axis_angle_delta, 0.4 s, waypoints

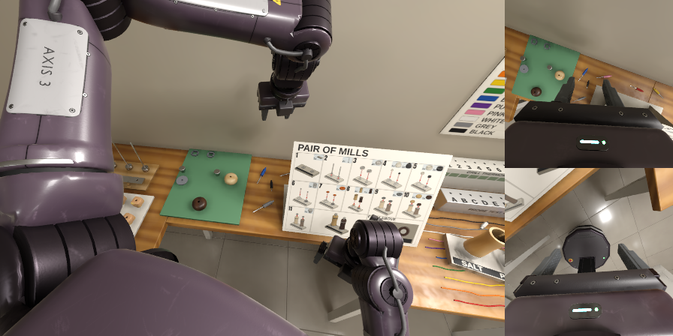R 371 -56 90, 0 0 -100, 0 -100 0, 110. L 572 265 323, 35 29 -89, 65 -76 0, 53. Base. Head 33 49. Camera 121 47 678, 54 36 -76, 55 -84 0

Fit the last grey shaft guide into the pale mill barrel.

right position: 0.0 -0.1 0.0; rotation: 0.98 -0.17 0.04 0.2
left position: 0.0 -0.1 0.0; rotation: 0.99 0.02 0.14 0.2
base: -2.0 3.7 7.4
